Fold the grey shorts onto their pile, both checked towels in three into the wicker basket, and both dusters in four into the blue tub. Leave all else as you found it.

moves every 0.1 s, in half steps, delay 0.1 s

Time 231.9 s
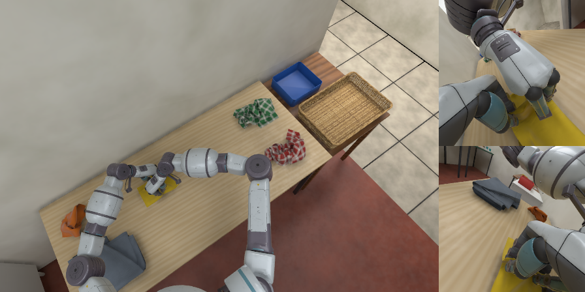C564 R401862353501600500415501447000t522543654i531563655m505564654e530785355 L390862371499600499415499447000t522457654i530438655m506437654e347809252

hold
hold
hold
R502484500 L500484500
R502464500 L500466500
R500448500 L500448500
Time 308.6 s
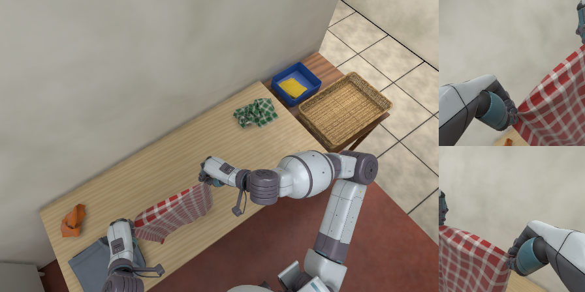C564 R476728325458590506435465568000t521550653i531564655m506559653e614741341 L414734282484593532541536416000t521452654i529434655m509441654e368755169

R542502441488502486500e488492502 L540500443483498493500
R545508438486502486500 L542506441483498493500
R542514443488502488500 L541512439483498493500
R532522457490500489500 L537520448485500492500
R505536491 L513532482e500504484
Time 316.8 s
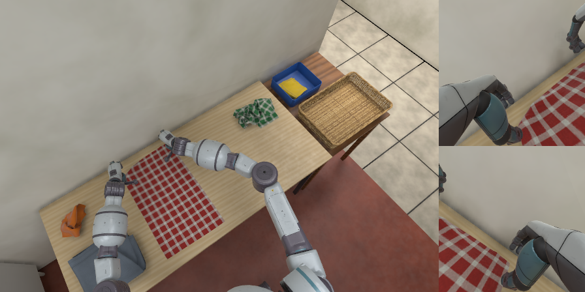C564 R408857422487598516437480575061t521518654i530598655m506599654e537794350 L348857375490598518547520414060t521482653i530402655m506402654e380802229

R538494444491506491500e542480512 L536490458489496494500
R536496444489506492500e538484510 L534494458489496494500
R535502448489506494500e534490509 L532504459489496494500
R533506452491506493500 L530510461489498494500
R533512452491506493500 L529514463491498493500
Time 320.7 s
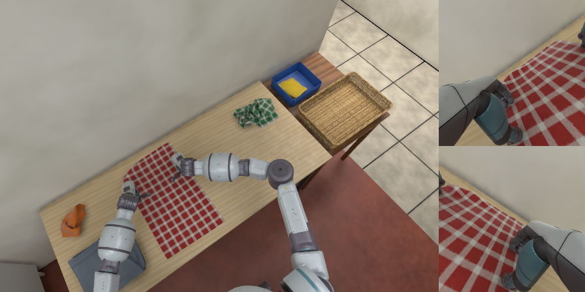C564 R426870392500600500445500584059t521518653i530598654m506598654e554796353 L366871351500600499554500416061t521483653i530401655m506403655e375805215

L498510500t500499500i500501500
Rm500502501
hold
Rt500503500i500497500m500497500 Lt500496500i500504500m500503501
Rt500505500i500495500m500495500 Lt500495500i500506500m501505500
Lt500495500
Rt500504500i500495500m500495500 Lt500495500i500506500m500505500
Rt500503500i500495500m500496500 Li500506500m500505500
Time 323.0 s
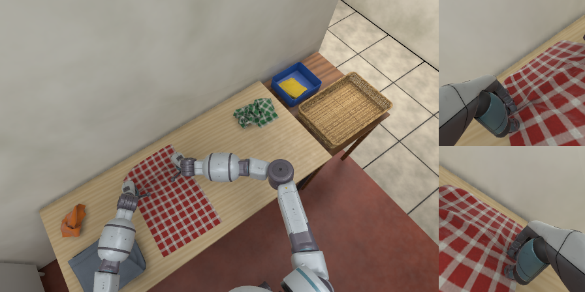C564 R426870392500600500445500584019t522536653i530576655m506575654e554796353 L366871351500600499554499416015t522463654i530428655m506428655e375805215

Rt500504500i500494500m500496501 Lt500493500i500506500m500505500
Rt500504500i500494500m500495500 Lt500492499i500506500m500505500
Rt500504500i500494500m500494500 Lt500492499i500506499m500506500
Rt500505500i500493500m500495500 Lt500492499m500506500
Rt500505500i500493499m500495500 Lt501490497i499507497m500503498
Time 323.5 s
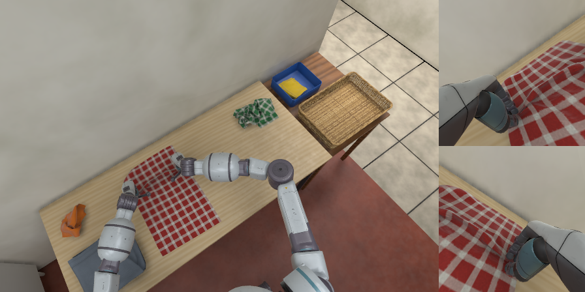C564 R426870392500600500445500584006t522542653i530568655m506568655e554796353 L366871351501600499554499416000t521456654i530436655m506436655e375805215

Rt500506500m500494500 Lt502476492i498516494m501507496
Rt500503500i500496499m500498500 Lt505463484i498524489m501511493
Rt501517495i499488495m500495497 Lt505461482i499527487m501512493
Rt503530488i498479491m501491494 Li499527487
Rt505540482i498474488m501487493
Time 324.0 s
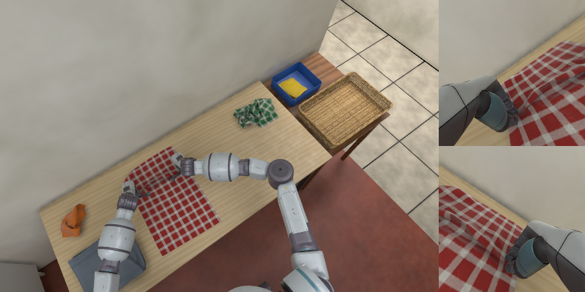C564 R426870392500600499445501584000t521543654i530562655m506563655e554796353 L366871351500600499554499416000t520454654i530437655m506438654e375805215

Ri498479489
Rt505535484
hold
hold
hold
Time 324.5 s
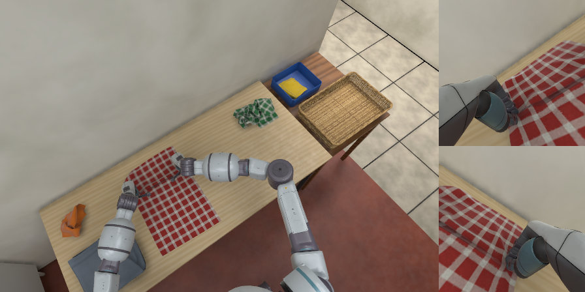C564 R426870392500600499445501584000t520548653i530558653m505562654e554796353 L366871351500600499554499416000t520454654i531437655m507438654e375805215

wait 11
R502500502e502488502 L500502500
R502492502e502486502 L500494500
R500482502 L500482500
R500474498 L500472500
R502468498 L502470498e496482499
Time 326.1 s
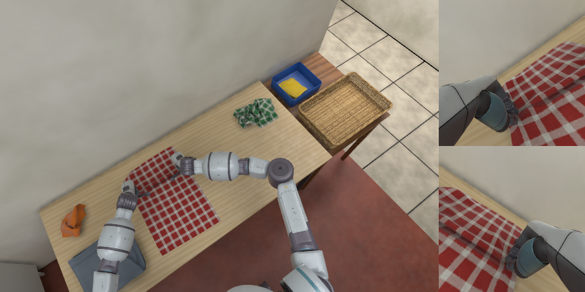C564 R426868392501600499445501584000t520548653i530558653m505562654e555794353 L366869351500600499554499416000t520454654i531437655m507438654e375805214

R502470498 L502470498e496480499
R502472498 L500470500
R502474498 L502472500
R502472500 L502474500
R500472500 L502472498
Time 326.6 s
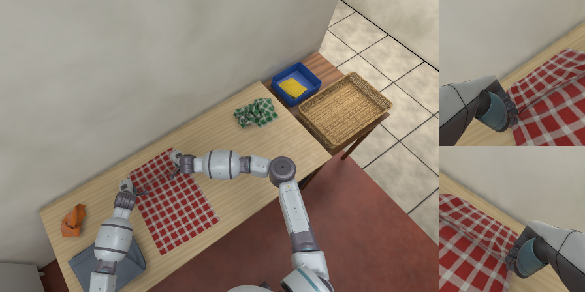C564 R427860391501600499445501584000t520548653i530558653m505562654e556791354 L366861351500600499554499416000t520454654i531437655m507438654e374801214

R500474498 L502474498
R502480498 L502480498
R502490500 L500490500
hold
hold
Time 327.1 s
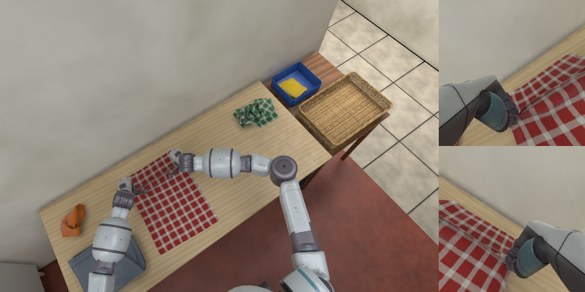C564 R427855391501600499445501584000t520548653i530558653m505562654e556789354 L367856350500600499554499416000t520454654i531437655m507438654e373799213

L500500500
hold
hold
hold
L502498500
hold
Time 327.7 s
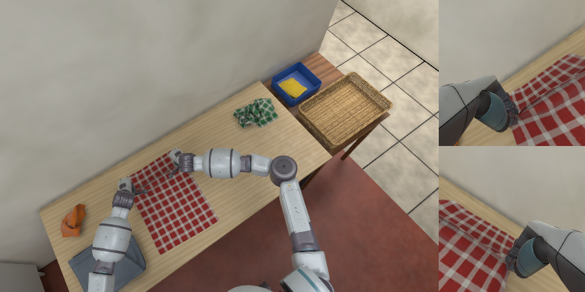C564 R427855391501600499445501584000t520548653i530558653m505562654e556789354 L367856350500600499554499416000t520454654i531437655m507438654e373798213

hold
hold
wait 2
R500488500e502486502 L500488498
R502472500 L502474498e497486496
R504454497 L503456495e495474497
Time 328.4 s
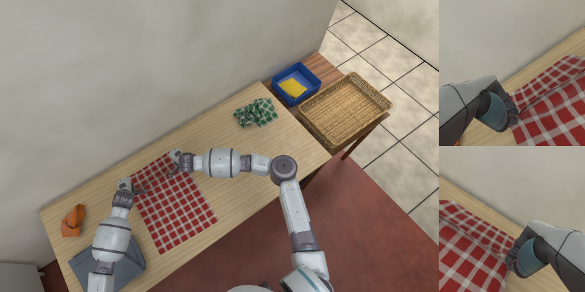C564 R427854391501600499445501584000t520548653i530558653m505562654e556788354 L367854350500600499554499416000t520454654i531437655m507438654e373798213

R504444497 L505444495500498500500
R507440495500498500500 L509438493500498500500
R507428495 L509430493
R509426493502498500500 L511426490500498502500
R511428492e510462498 L513428490e495462495
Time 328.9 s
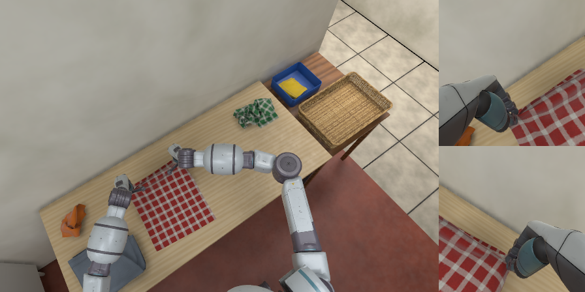C564 R429838390500600500445500583000t520548653i530558653m505562654e559781355 L369838348500600499555500417000t520454654i531437655m507438654e372792212

R513428492e514458500 L515428490502498500500
R515430492502498502500 L517428489502500502500
R516430487 L518432485502500502500
R518428487502498502500 L520430487502498502500
R522430485502500502500e526466498 L522430485502498502500e500486500
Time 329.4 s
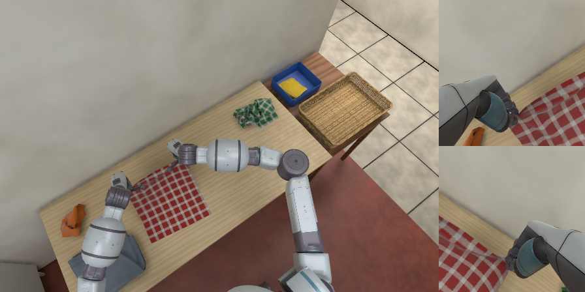C564 R432818387499600502443498582000t520548653i530558653m505562654e563772355 L373820345498600502556502417000t520454654i531437655m507438654e371784210

R524432484505500503500e528468496 L524432484502500502500e496468488
R524432482e528466500 L524432484504500501500e496462486
R526434482502498502500 L526430482503498504500e499464492
R524426486504498501500 L526428486503498504500e502466498
R526434486502498502500 L526434486502500502500e502468500
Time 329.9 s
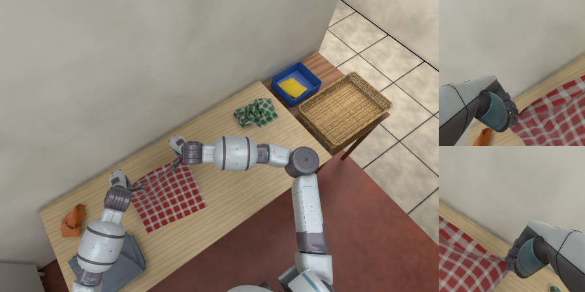C564 R438800383496600505443493582000t520548653i530558653m505562654e570763354 L379801341496600505557507418000t520454654i531437655m507438654e370776208

R524434486502500502500 L524432486504500501500
R524432486502500502500 L524434484502500502500
R524430486505500503500 L526432486503500504500
R524430486505500503500 L526432488505500503500
R526434486504500501500e510486497 L526432488505500503500e504466499
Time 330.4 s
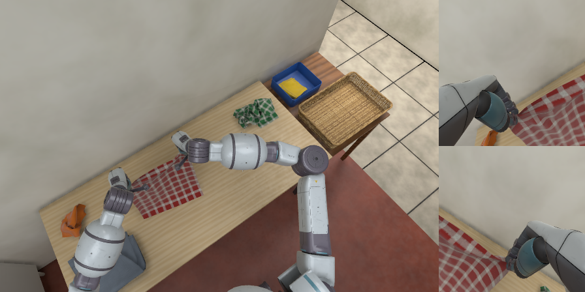C564 R445782379494599509443489581000t520548653i530558653m505562654e577756353 L386783338493599508557511419000t520454654i531437655m507438654e370768207

R526432486504500501500e519466491 L526430486
R524432486502500502500e523458488 L526430486502500502500
R525430488503500504500 L526432488505500503500
R523440488502500502500 L523438488
R519444493504500501500 L519446491502500502500
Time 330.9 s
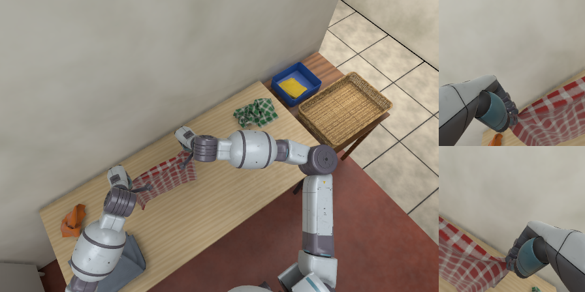C564 R451764376491599512443485581000t520548653i529558653m505562654e582749351 L392765334491599512557516419000t520454654i531437655m507438654e372760207

R513458494 L513458494502500502500
R509468495502500502500 L510470497
R506484497 L506482497
hold
hold
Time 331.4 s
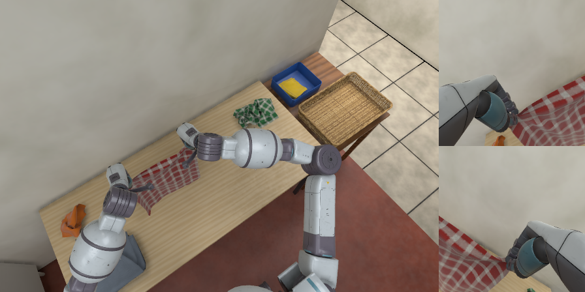C564 R454755375490598514443483580000t520548653i529558653m505562654e584746350 L395756333490599514557517419000t520454654i531437655m507438654e373755209

hold
hold
hold
hold
hold
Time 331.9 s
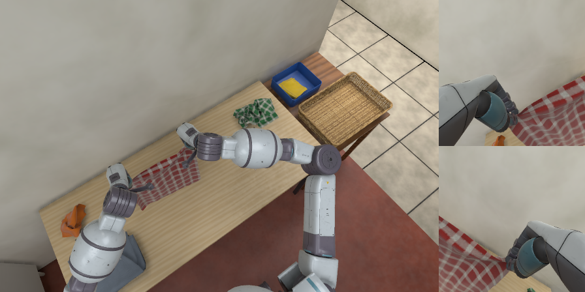C564 R454755375490599514443483581000t520548653i530558653m505562654e584746350 L395756333490599514557517419000t520454654i531437655m507438654e373755209

hold
hold
hold
hold
hold
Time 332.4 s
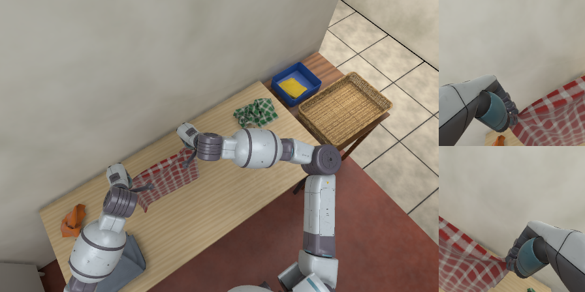C564 R454755375490599514443483581000t520548653i530558653m505562654e584746350 L395756333490599514557517419000t520454654i531437655m507438654e373755209

hold
hold
hold
hold
hold
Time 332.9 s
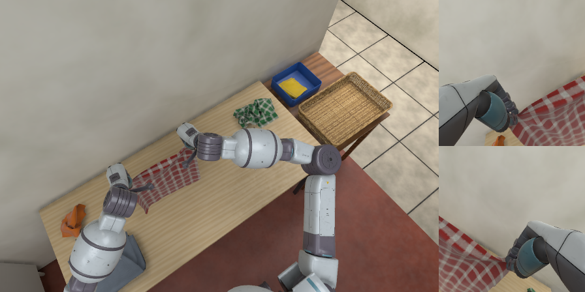C564 R454755375490599514443483581000t520548653i530558653m505562654e584746350 L395756333490599514557517419000t520454654i531437655m507438654e373755209

hold
hold
hold
hold
hold
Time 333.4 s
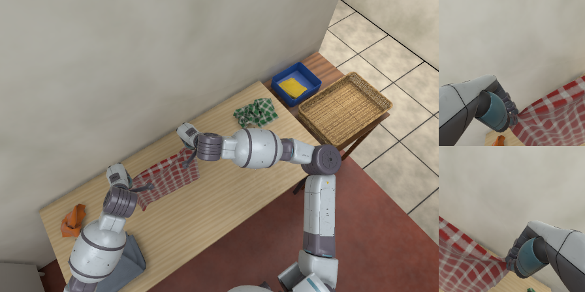C564 R454755375490599514443483581000t520548653i530558653m505562654e584746350 L395756333490599514557517419000t520454654i531437655m507438654e373755209

hold
hold
hold
hold
hold
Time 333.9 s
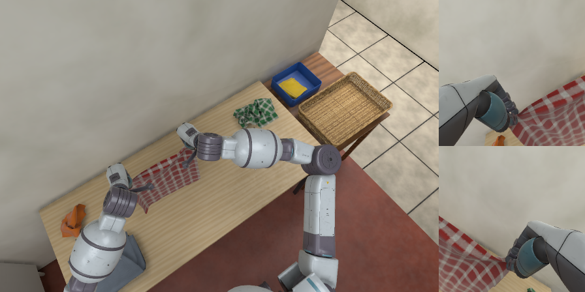C564 R454755375490599514443483581000t520548653i529558653m505562654e584746350 L395756333490599514557517419000t520454654i531437655m507438654e373755209

hold
hold
hold
hold
hold
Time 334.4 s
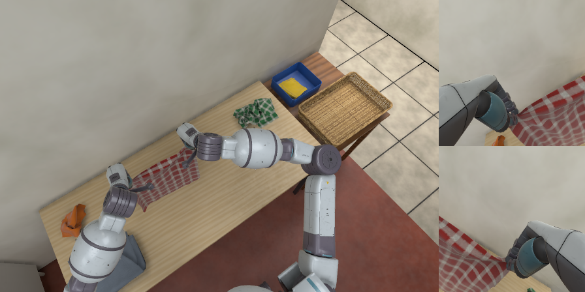C564 R454755375490599514443483581000t520548653i530558653m505562654e584746350 L395756333490599514557517419000t520454654i531437655m507438654e373755209

R497492507 L497498507
R492482513 L494496513
R491478518 L493494517
R491478518e489484496 L491494520e505490509
R493478517 L491494518
R494478513 L494494513
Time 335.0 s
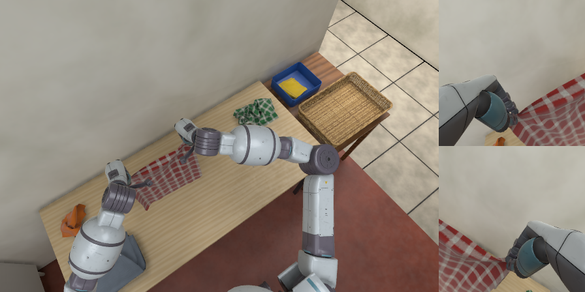C564 R453751378490599514443483581000t520548653i530558653m505562654e582744349 L394755336490599513557517419000t520454654i531437655m507438654e374754211

R495488507 L497496509
L499498504502500502500
R500500502
hold
hold
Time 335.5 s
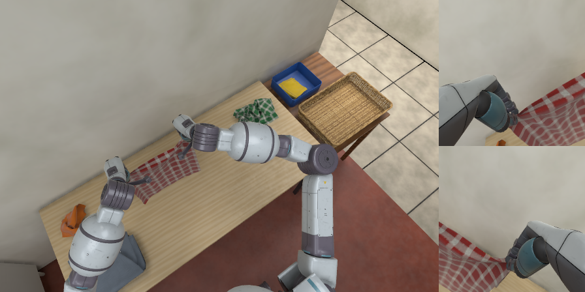C564 R451749380490599514443483581000t520548653i530558653m505562654e580742349 L393754339489598514557518419000t520454654i531437655m507438654e374754212

hold
hold
hold
hold
B500499500
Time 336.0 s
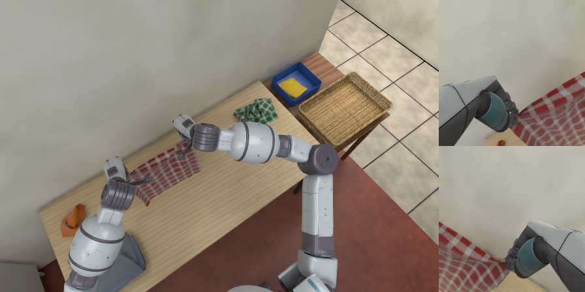C564 R452748380490599514443483581000t520548653i529558653m505562654e580742349 L393754338489598514557518419000t520454654i531437655m507438654e374754212

B500498500
B500496500
B500495500
B499493500
B499492500
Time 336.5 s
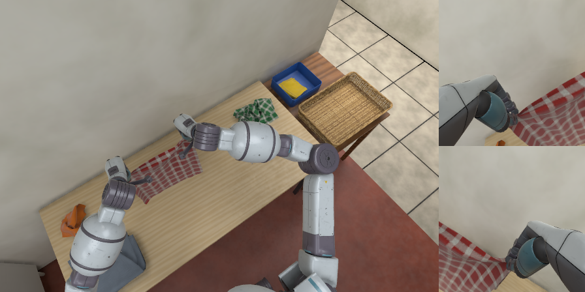C564 R453748381490599514443483580000t520548653i530558653m505562654e581742350 L394754339489598514557518420000t520454654i531437655m507438654e376754213

B499491500
B500489500
B500488500
B499487500
B499486500
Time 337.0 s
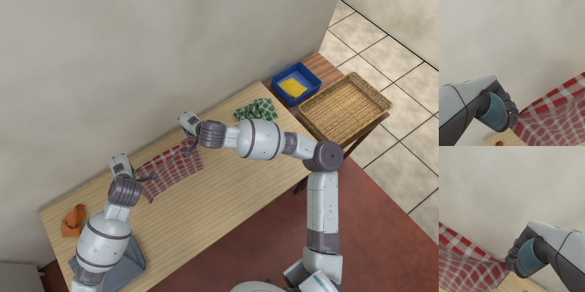C564 R457748383490598514443483580000t520548653i530558653m505562654e586742353 L398754342489598514557518420000t520454654i531437655m507438654e380754216

B499484501
B499483501
B499481500
B499480500
B499479500
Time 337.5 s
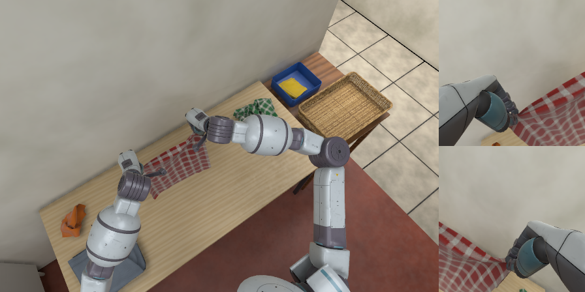C564 R464748388490599514443483580000t520548653i530558653m505562654e593742357 L405754346489598514557518420000t520454654i531437655m507438654e387754220

B499478500
B499477500
B499476500
B498475500
B498474500
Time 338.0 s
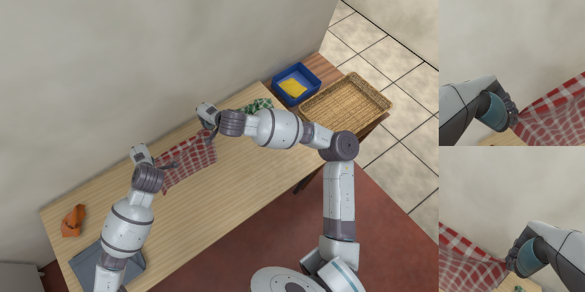C564 R474748394490599514443483580000t520548653i529558653m505562654e603742363 L415754352489598514557518420000t520454654i531437655m507438654e397754226

B498473501
B499472501
B499470500
B498469500
B498469500
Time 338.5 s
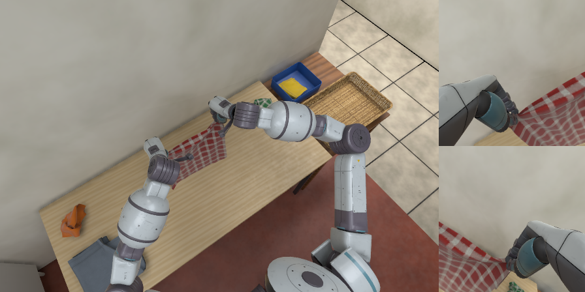C564 R486748401490598514443483580000t520548653i530558653m505562654e615742371 L428754360489598514557518420000t520454654i531437655m507438654e410754234

B498468500
B498467500
B498466501
B498465501
B498464500
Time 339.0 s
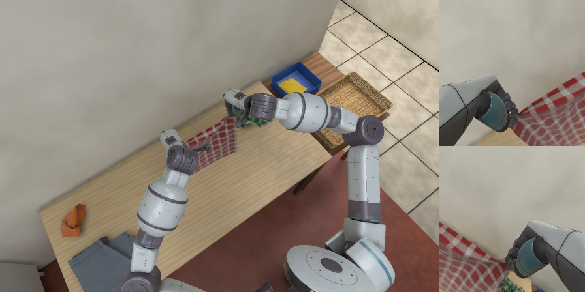C564 R501748410490599514443483580000t520548653i529558653m505562654e630742380 L442754369489598514557518420000t520454654i531437655m507438654e425754242

B498464500
B498463500
B498462501
B498462501
B498462501
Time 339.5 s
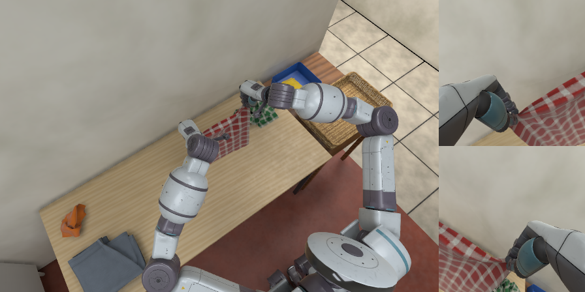C564 R517748421490599514443483580000t520548653i530558653m505562654e646742391 L459754379489598514557518420000t520454654i531437655m507438654e441754253

B498461500
B498460500
B498459500
B498459500
B498459500
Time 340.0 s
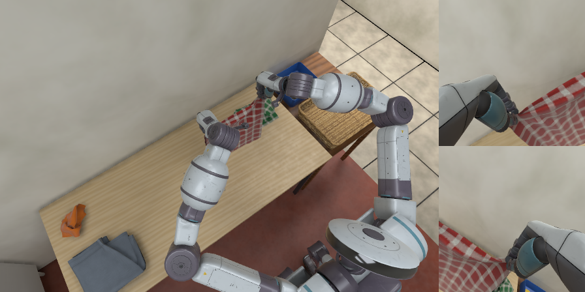C564 R535748432490599514443483580000t520548653i530558653m505562654e663742402 L476754390489598514557518420000t520454654i531437655m507438654e459754264

B498459501
B497458501
B497458501
B498458500
B498458500
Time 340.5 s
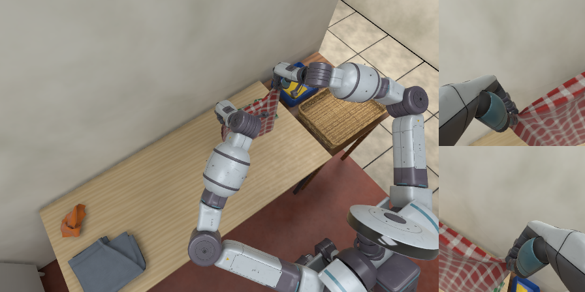C564 R553748443490599514442483580000t520548653i530558653m505562654e682742414 L494754401489598514557518420000t520454654i531437655m507438654e478754275

B498457500
B497457501
B497457501
B498458500
B498458500
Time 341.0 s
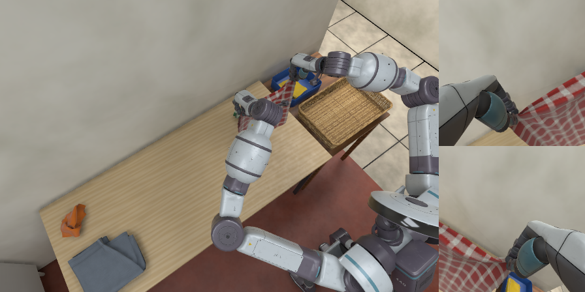C564 R572749455490599514442483580000t520548653i530558653m505562654e701742426 L514754413489598514557518420000t520454654i531437655m507438654e497754287

B498458500
B498457501
B498458501
B497458500
B497458500
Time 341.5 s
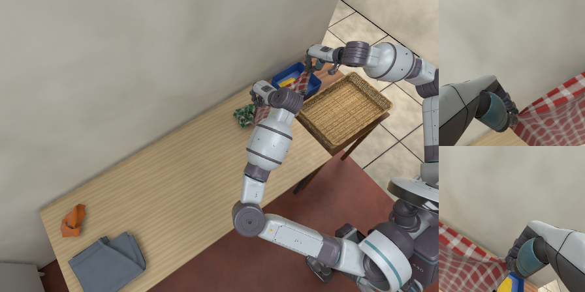C564 R591749467490599514442483580000t520548653i530558653m505562654e719742438 L532754425489598514558518420000t520454654i531437655m507438654e516754299

B498458500
B498459501
B498460501
B498460501
B498460500
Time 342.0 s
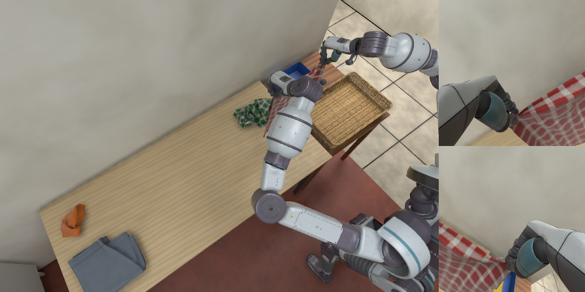C564 R609749479490599514442483580000t520548653i530558653m505562654e738742450 L551754437489598514558518420000t520454654i531437655m507438654e534754310

B497461500
B497462500
B498462500
B498462500
B498463501
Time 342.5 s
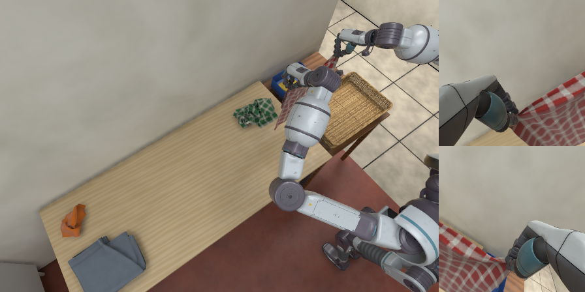C564 R627748490490598514442483580000t520548653i529558653m505562654e755742461 L568754448489598514558518420000t520454654i531437655m507438654e552754321

B498464501
B498465500
B498466500
B498467500
B498467501
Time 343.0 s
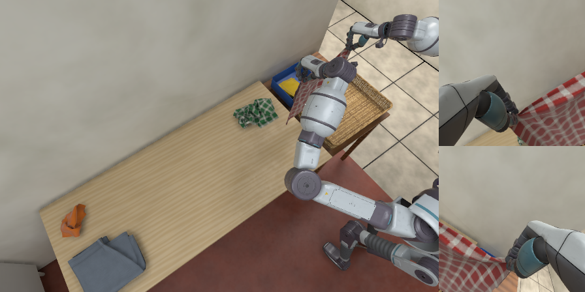C564 R643748500490599514442483580000t520548653i530558653m505562654e771742471 L584754458489598514558518420000t520454654i531437655m507438654e568754331

B499468500
B499469500
B498470500
B498471501
B498472501
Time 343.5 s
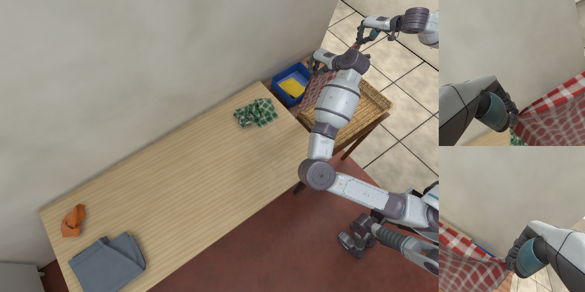C564 R656749509490599514442483580000t520548653i529558653m505562654e785742480 L598754467489598514558518420000t520454654i531437655m507438654e582754340

B499473500
B499474500
B499475500
B498476500
B498478500
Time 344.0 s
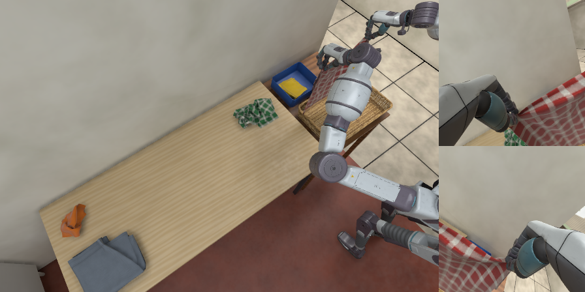C564 R668749517490599514442483579000t520548653i530558653m505562654e797742488 L610754474489598514558518421000t520454654i531437655m507438654e594754347

B499479500
B499480500
B499481501
B499482501
B499483500
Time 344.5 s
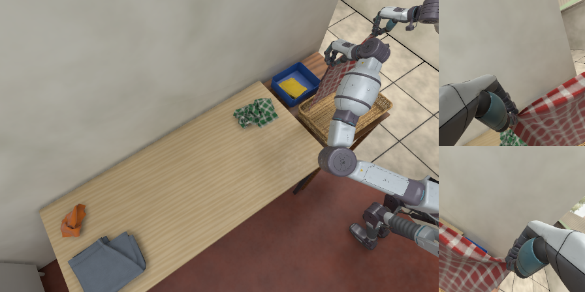C564 R677748523490599514442483579000t520548653i529558653m505562654e806742494 L619754480489598514558518421000t520454654i531437655m507438654e603754353

B499485500
B499486500
B500488500
B500489500
B500490500
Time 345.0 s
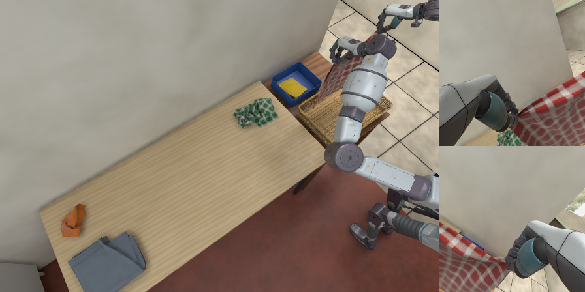C564 R684748527490598514442483579000t520548653i529558653m505562654e813742498 L626754484489598514558518421000t520454654i531437655m507438654e610754358

B499491500
B499493500
B499494500
B500495500
B500497500
